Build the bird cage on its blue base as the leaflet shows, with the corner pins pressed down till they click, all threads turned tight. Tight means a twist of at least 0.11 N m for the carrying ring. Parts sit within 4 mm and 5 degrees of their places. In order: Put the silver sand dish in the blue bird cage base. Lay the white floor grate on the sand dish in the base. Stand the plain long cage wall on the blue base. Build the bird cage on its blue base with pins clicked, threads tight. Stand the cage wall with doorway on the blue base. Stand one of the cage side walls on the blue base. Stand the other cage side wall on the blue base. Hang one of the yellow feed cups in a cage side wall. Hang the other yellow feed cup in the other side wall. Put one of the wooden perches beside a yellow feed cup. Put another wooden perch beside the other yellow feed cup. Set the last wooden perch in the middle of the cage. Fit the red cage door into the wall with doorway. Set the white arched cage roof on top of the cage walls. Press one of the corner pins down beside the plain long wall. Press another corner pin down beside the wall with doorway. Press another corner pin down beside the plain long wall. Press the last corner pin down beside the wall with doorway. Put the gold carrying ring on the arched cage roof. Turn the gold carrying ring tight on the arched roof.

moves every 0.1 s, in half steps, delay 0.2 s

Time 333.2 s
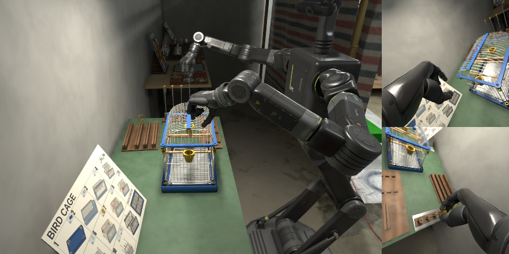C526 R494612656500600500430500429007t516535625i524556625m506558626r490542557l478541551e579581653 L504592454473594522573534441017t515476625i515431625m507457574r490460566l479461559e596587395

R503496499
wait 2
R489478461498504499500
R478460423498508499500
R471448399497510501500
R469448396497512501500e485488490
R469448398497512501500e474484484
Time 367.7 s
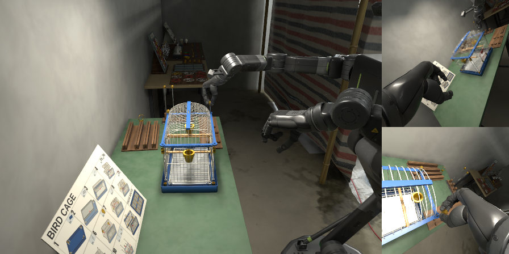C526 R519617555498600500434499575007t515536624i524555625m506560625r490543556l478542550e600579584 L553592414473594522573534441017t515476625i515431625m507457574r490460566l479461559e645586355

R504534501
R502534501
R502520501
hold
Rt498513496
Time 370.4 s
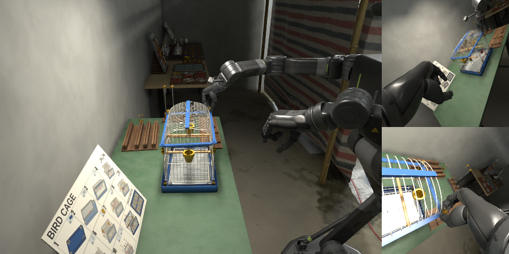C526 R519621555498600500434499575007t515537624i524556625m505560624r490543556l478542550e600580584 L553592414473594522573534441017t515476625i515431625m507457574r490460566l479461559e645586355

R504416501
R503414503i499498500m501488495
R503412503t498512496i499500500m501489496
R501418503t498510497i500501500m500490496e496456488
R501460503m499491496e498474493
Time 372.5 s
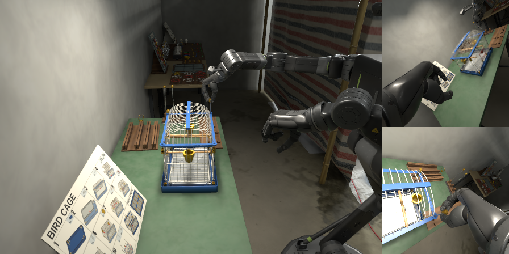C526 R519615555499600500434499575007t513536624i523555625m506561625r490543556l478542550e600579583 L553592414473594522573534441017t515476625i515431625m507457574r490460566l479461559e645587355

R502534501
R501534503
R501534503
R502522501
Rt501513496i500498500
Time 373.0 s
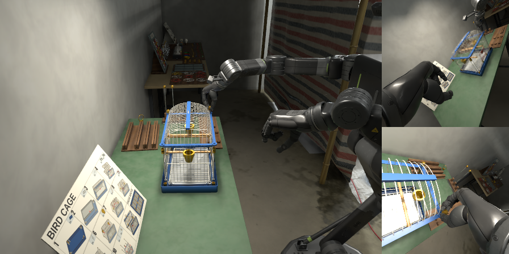C526 R519624555498600500434499575007t514536624i523555625m506561625r490543556l478542550e600582584 L553592414473594522573534441017t515476625i515431625m507457574r490460566l479461559e645587355

Rt500515495i500497499
Rt500516494i500495498m500490495
Rt500517494m500489495
hold
hold
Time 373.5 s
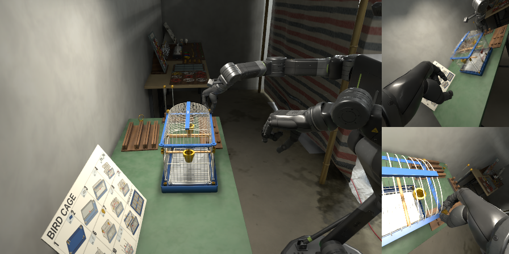C526 R519626555498600500434499575007t515536624i524556625m507560624r490543556l478542550e600583584 L553592414473594522573534441017t515476625i515431625m507457574r490460566l479461559e645587355

Rt499508497i499497499m499495498
Rt499500500i499500500m499500500
Rt500499500i500501500m500501500
Rt500498500i500502500m501502500
Rt500498500i501503500m501502500
Rt500498500i500504500m500502500
Rt500498500m500502500
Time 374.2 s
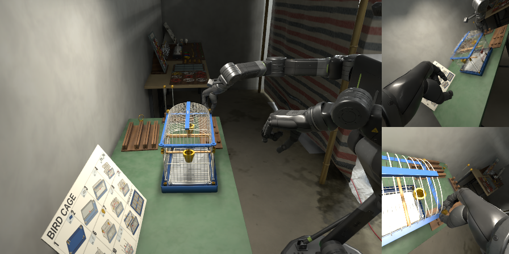C526 R519626555498600500434499575011t515534624i523557625m506562625r490543556l478542550e600583583 L553592414473594522573534441017t515476625i515431625m507457574r490460566l479461559e645587355

Ri500502500
R504492501m500499500
R503482503m500498500
R503472503
R503468503i500499500
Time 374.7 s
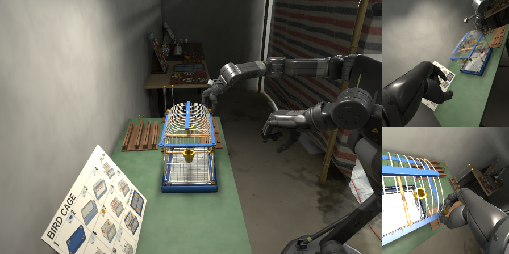C526 R519625555499600500434499575016t515532624i524561625m506564625r490543556l478542550e600583584 L553592414473594522573534441017t515476625i515431625m507457574r490460566l479461559e645587355

R502472501
Rt500499500i500502500r500498504l500498503
Rm500501500l501497504
Rr500498507l500498504
R503498503t500504500i500496500m500496500r500499508l501499507
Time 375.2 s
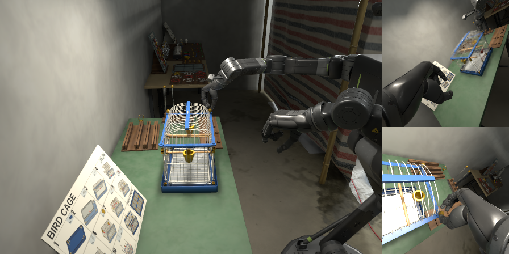C526 R519620555498600500434499575015t515532624i524561625m506562625r490543556l478542551e600581583 L553592414473594522573534441017t515476625i515431625m507457574r490460566l479461559e645587355

Ri500496500r500499506
Ri500496500
Rt500504500i500496500m500496500
Ri500496500m500496500
Rt500503500i500496500m500496500
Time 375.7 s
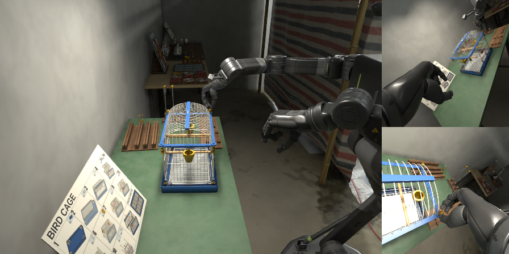C526 R519620555498600500434499575009t515535624i524559625m506559625r490540566l479539560e600581584 L553592414473594522573534441017t515476625i515431625m507457574r490460566l479461559e645587355

Rt500504500i500495500m500495500
Ri500495500m500496500
Rt500504500m500496500
Rt500501500i500499500m499500500
R502502501t500505498i499497499m500497499r500500499l500500499
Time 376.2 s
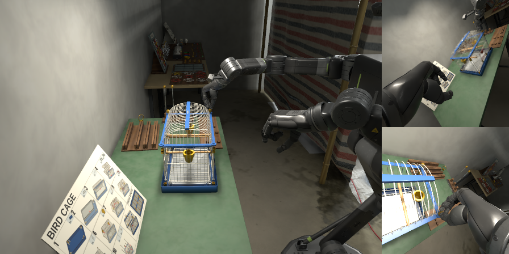C526 R519620555499600500434499575000t515540624i524552625m507552625r490540566l479539560e600581584 L553592414473594522573534441017t515476625i515431625m507457574r490460566l479461559e645587355

R501508503t501511496i498494498m499494497r500500497l500500497
R501512503t502517494i498491497m499492496l501500497
R501514503t501508497i499496498m500496498r500500497l501501497
R504518501t500502499i500499499m501500500r500500497l501501498
R504522501t500504499i499498499m500499501l500500498
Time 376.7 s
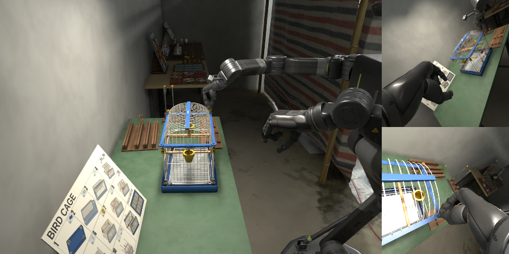C526 R519622555498600500434499575000t515543624i524550625m505548623r490540563l479539557e600581584 L553592414473594522573534441017t515476625i515431625m507457574r490460566l479461559e645587355

R502524501t501509497i499495498m500498500r500501497l500500498
Rt501511496i498494498m500497500
R503518499t501510496m500498500r500501498l500501498
R503508499t500506498i499497499m500500501r500501499l500501499
R503498499r500501500l500500501
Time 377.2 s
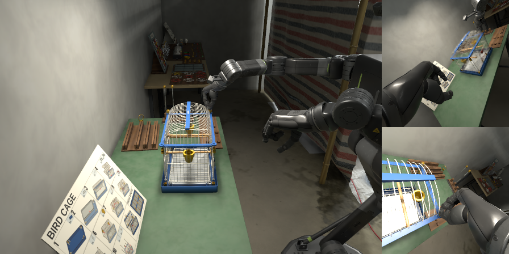C526 R519622555498600500434498575000t516542624i523550625m506548623r490541559l479540554e600582583 L554592414473594522573534441017t515476625i515431625m507457574r490460566l479461559e645587355

R502490501t500506498r500500501
R502486501t500505498i499498499m500500501r500500502
Rt500498500i500504500m500506501l500500502
Rt500490501i501511501m500512501r500500502l500500503
R504496501t500487501i501510500m500514501r500500502
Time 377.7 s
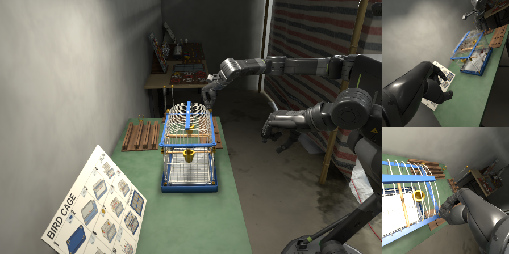C526 R519620555499600500434499575000t515542624i523551625m506551625r490541560l478540555e600581583 L553592414473594522573534441017t515476625i515431625m507457574r490460566l479461559e645587355

Ri500510500
Rr500500502l500500502
hold
Rr500500502
R504504501l501499501e503496503
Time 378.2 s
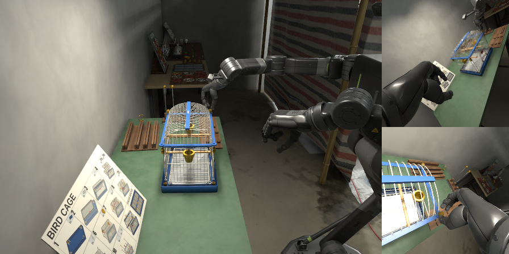C526 R519620555498600500434499575020t515529624i524564625m506564626r490541563l478540559e600581583 L553592414473594522573534441017t515476625i515431625m507457574r490460566l479461559e645587355

R504512501r500499501
R503520503r500499501
R501526503
R501520503r500500501
hold
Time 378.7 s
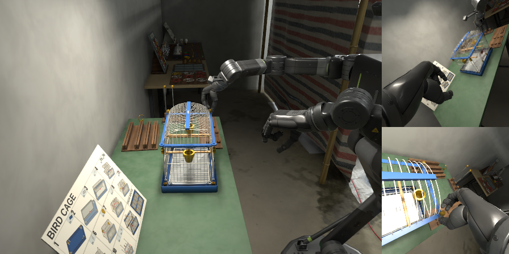C526 R519624555499600500434499575021t515529625i524564625m506564626r490540565l479539560e600582584 L553592414473594522573534441017t515476625i515431625m507457574r490460566l479461559e645586355

hold
hold
Rt500505500i500495500m500494500
hold
Rt500505500i500495500m500494500
Rt499505500i500495500m500499499
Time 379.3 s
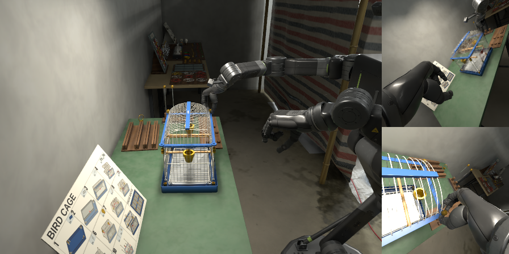C526 R519625555498600500434499575014t516532625i524561625m506561626r490541566l479539560e600583584 L553592414473594522573534441017t515476625i515431625m507457574r490460566l479461559e645586355

Rt499501500i500495500
Ri500498500m500497499
Rt500507498i499497499m500493498r500500499l500500499
Rt501514495i499495497m500491496r500500497l500500497
Rt502518494i498493497m499490496l501500497
Rt501517494r500500497
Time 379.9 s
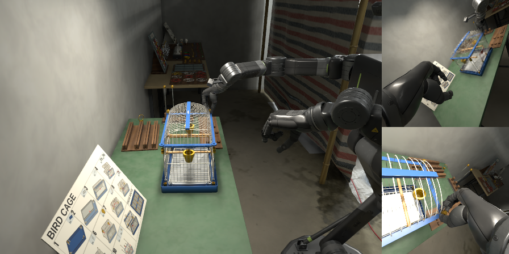C526 R519625555498600500434499575009t516535625i524556625m507560626r490541565l479539558e601582584 L553592414473594522573534441017t515476625i515431625m507457574r490460566l479461559e645586355

Rm499490496r500500497l501501498
R502494501t500513495i500496498m500491496l500500498
R502492501t500511496i500497499r500500497l500500498
Rl500500498
Rt500513496r499500497l500501498
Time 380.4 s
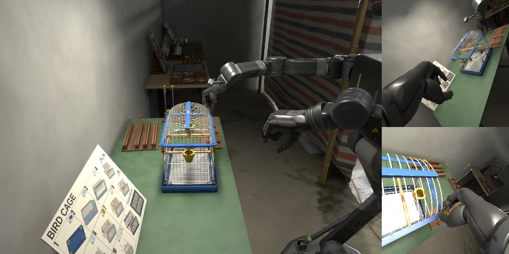C526 R519625555499600500434499575007t516536624i523556624m506560626r491541561l479540555e601583584 L553592414473594522573534441017t515476625i515431625m507457574r490460566l479461559e645586355

Rt500515495i499496499m499490496l500501498
Rt500517494i499495498m499489495r500501498l500501498
hold
Rr500501499l500501499
Rr499501499l500501499
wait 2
R502490501
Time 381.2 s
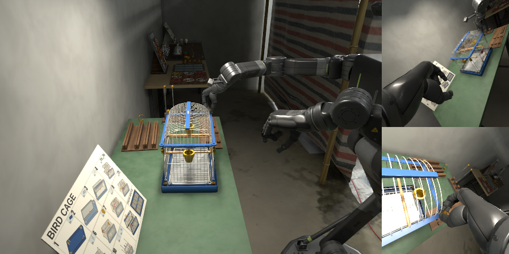C526 R519625555499600500434499575007t516536624i523555625m506560626r490542556l478542551e601582584 L553592414473594522573534441017t515476625i515431625m507457574r490460566l479461559e645586355

R502488501
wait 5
R503494499t499508497i500498499m500494497
R503496499t500499500i500501500m500499500
Rm500501500
R504492500t500499500i500502500m500502500
R506474502t500498500i500502500m500502499
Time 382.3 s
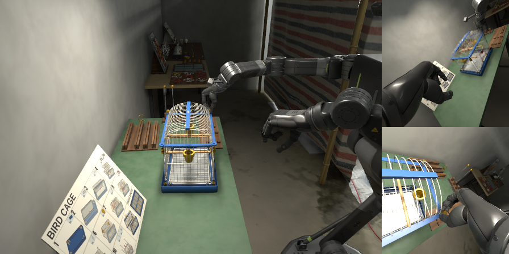C526 R519624555498600500434499575009t516535624i523556624m507561627r490542556l478542551e600582584 L553592414473594522573534441017t515476625i515431625m507457574r490460566l479461559e645586355

R508450507t500497500i500503500m500502499
R515428510499492502500i500503500r500500501l500499501
R524422511500484504500t499498500i500503501m500501500r500500502l500500503
R528438511500474506500i501503501m500499500r500499506l500499503e526476542
R529462509502466507500t499499500r500499504l501498506e534484550
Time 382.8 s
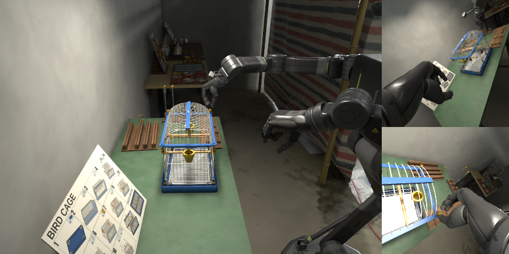C526 R520614556497600500431499573015t516532624i523560624m507564626r490542557l478541551e602578587 L553592413473594522573534441017t515476625i515431625m507457574r490460566l479461559e645586355

R530478505501462509500m500499499
R531484503501462509500i500501500r500500502l500500503
R530482505501462509500l500500502
R530484505501462509500r500500502
R530484505501462509500r500500502
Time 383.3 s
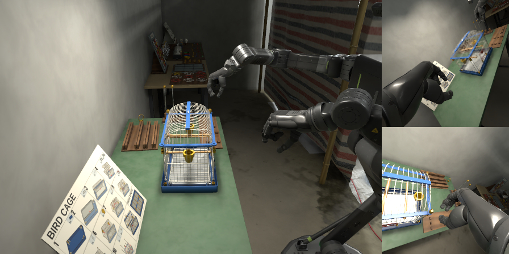C526 R527605557490600499414492550017t515531624i524562625m507563625r490541562l478540558e612576599 L553592414473594522573534441017t515476625i515431625m507457574r490460566l479461559e645587355

R531484503500462511500r500500502l501500501
R528484505498460510500r500500502
R530484505499460508500
R530482505501462509500
R531482503500462511500
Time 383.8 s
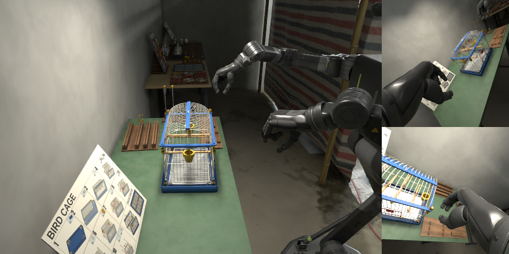C526 R534602558483598495403484519017t515531624i524563625m507563625r490541565l479539560e623577609 L553592414473594522573534441017t515476625i515431625m507457574r490460566l479461559e645587355

R529482503500462511500
R528484505501462509500
R530486505501460509500e544496524
R530484505501460509500e544492524
R530482505501462509500
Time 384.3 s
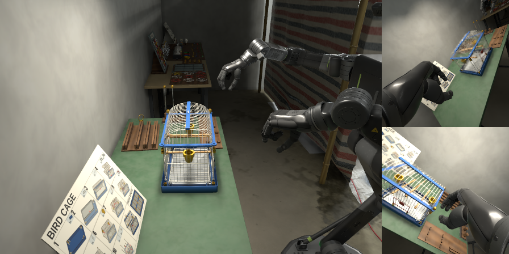C526 R540598558478597490404476486017t515531624i524563625m507563625r490541565l479539560e634578616 L553592414473594522573534441017t515476625i515431625m507457574r490460566l479461559e645587355

R528484505501462509500
R528482505499462508500
R528484505499462508500
R528484505500462511500
R526484506501464509500
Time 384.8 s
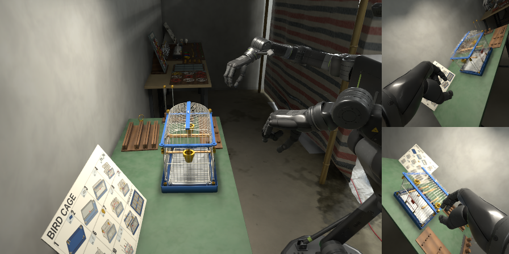C526 R547594559475595483416469456017t515531624i524563625m507563625r490541565l479539560e643577620 L553592414473594522573534441017t515476625i515431625m507457574r490460566l479461559e645587355

R516488502500476506500
hold
hold
hold
hold
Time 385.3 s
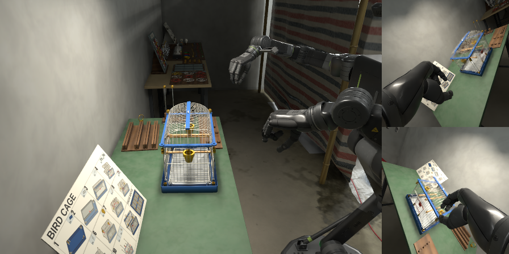C526 R551592559473594477428465440017t515531624i524563625m507563625r490541565l479539560e646577621 L553592414473594522573534441017t515476625i515431625m507457574r490460566l479461559e645587355

R502498501
hold
Lt500501500i500498500m500500501
Lt499508501i501489502m499499511
Lt499521502i501477502m498488533
Lt500530499i504471499m497457547
Lt501528497i504477497m498443538
Li507486497m502451517
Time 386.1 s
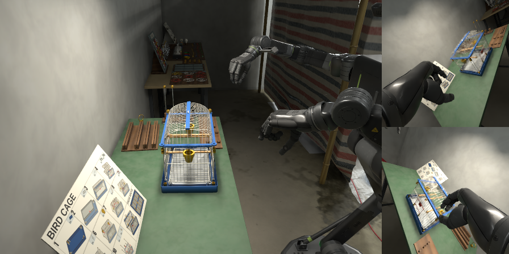C526 R551592559473594478428465440017t515531624i524563625m507563625r490541565l479539560e646577621 L553592414473594522573534441053t514495626i517409627m505445608r490460566l479461559e645587355

Lt500508498m503473502
hold
Li501499500
Lm500499500
B502498499
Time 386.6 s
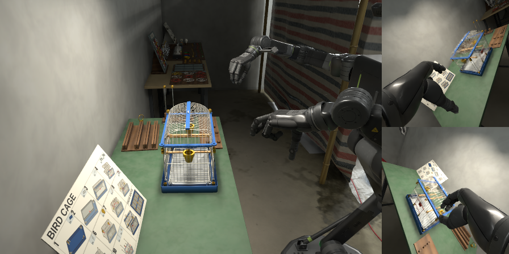C526 R551592559473594478428465440017t515531624i524563625m507563625r490541565l479539560e646577621 L553592414473594522573534441096t515512623i524394624m507394625r490460566l479461559e645587355

B505493498
R499500502500498500500 B510486495
B515478493
B520471490
B524466489
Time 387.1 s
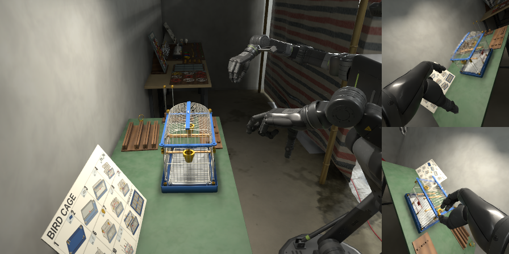C526 R549591565473594478428465440017t515531624i524563625m507563625r490541565l479539560e643577627 L549592420473594522572535440096t515512623i524395624m506394625r490460566l479461559e639587361

B528461487
B530456485
B533452483
B536449483
B538445482
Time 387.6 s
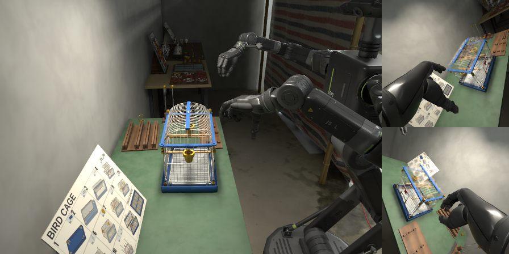C526 R537592595472594479425465444017t515531624i524563625m507563625r490541565l479539560e635577650 L530592450475594524569534436096t515512623i524395624m506394625r490460566l479461559e617587385

B539443481
B540443481
B540442480
B539442481
B539444481
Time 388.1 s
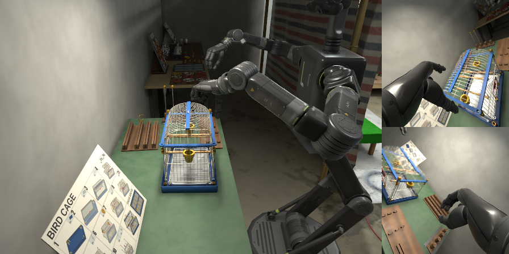C526 R524592636471594481421465450017t515531624i524563625m507563625r490541565l479539560e626577684 L506592492477594525564534431096t515512623i524395624m506394625r490460566l479461559e589587420

B537447482
B535450483
B532454485
B529458486
B525463487
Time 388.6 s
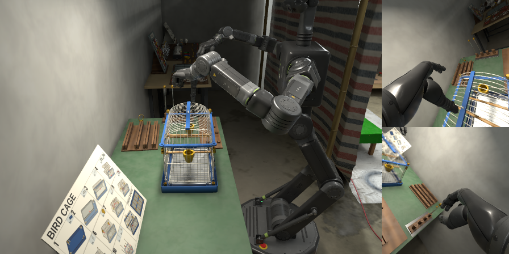C526 R515593675470594483418465455017t515531624i524563625m507563625r490541565l479539560e620577715 L487592532478594526559534427096t515512623i524395624m506394625r490460566l479461559e565587455

B521470490
B517476492
B513482494
B508489496
hold
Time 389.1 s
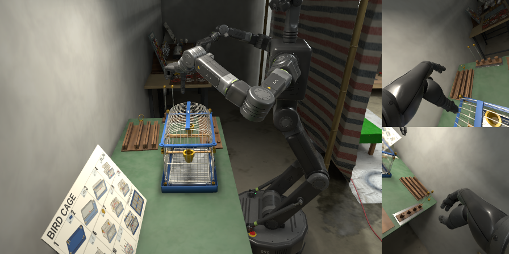C526 R511592696469594484416465458017t515531624i524563625m507563625r490541565l479539560e618577733 L479592554479594527556534425096t515512623i524395624m506394625r490460566l479461559e554587474

hold
hold
hold
hold
hold
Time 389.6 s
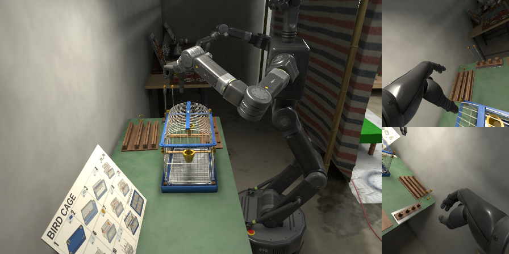C526 R511592696469594485416465458017t515531624i524563625m507563625r490541565l479539560e617577734 L478592555479594528556534425096t515512623i524395624m506394625r490460566l479461559e553587476

hold
hold
hold
L497506542497498497500t500493501i500503501m500503500
L491514584493496495500t500487501i500509501m500509500
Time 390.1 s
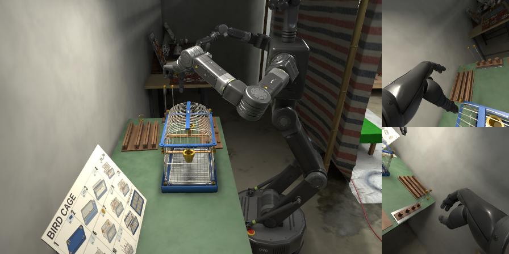C526 R511592697469594484416465458017t515531624i524563625m507563625r490541565l479539560e617577734 L478592555479594527556534425096t515512623i524395624m506394625r490460566l479461559e553587476

L486520615492496493500t500484501i500512501m500512500
L486520615492494493500t500487500i500510500m500512500
L486520615492494493500t500487500i500509499m500512500
L487518611491494495500t500486500i500510499m500512500
L488518609491496495500t500485500i500511500m500512500
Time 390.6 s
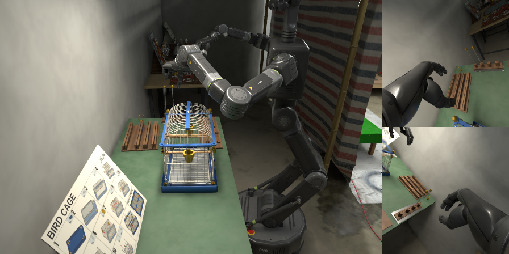C526 R511592697469594484416465458017t515531624i524563625m507563625r490541565l479539560e617577734 L475597580485597521561526425069t515493624i523409626m506409625r490460566l479461559e535591493

L490520610491496495500t500488500i500513500m500512500
L490520610491494495500t500492500i500512500m500512500
L490520610491494495500t500499500i500510500m500510500e457490601
L488518609492494493500t500499500i500505500m500505500e465488602
L488520609494496493500t500499500i500501500e470484606
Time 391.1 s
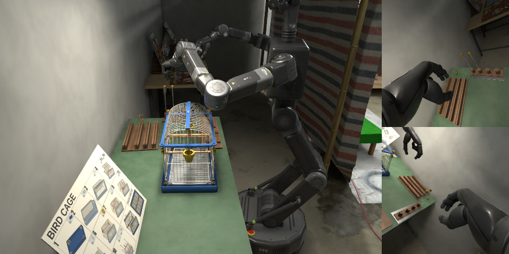C526 R511592697469594484416465458017t515531624i524563625m507563625r490541565l479539560e617577734 L472602607490599512566516426034t515477624i523428625m506428625r490460566l479461559e521591518

L489520607494496493500t501485497i499506499m500506498r500500498l500500499
L489520607491494495500t500499500i500501500m500501500r500500501l500500501
L489518607491494495500t501490498i500506499m500506499r500500499l500500499
L488518609493496495500t499506501i501498500m500498501r500500501l500500501
L486518608494496493500
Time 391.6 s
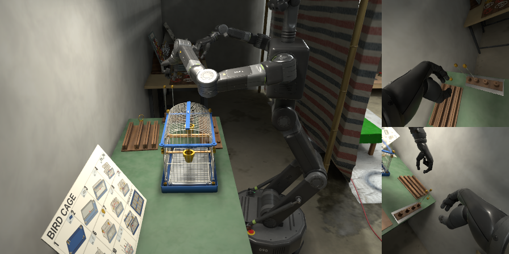C526 R511592697469594484416465458017t515531624i524563625m507563625r490541565l479539560e617577734 L469608635496600505569506428023t515471623i523432625m506433625r490460566l479461559e516587546

L487520600494496493500t499507501i500497501
L494512566495496496500
L499504525
hold
hold
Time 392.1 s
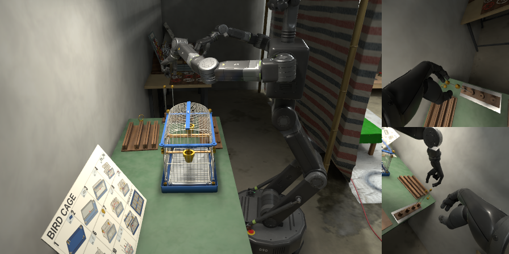C526 R511592698469594484416465458017t515531624i524563625m507563625r490541565l479539560e617577734 L467612655501600499572499430030t515476624i523431626m506431625r490460566l478461560e520582570

hold
hold
hold
hold
hold
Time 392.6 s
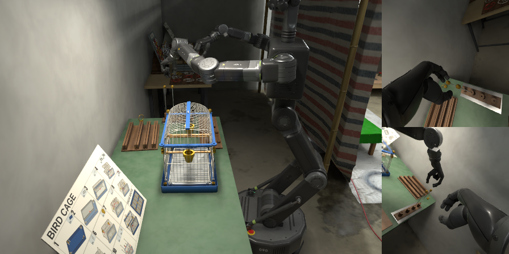C526 R511592697469594484416465458017t515531624i524563625m507563625r490541565l479539560e617577734 L467612654500600500572500430030t515476624i523431626m506431625r490460566l478461560e520582570

hold
hold
hold
L501498496
L502498494
hold
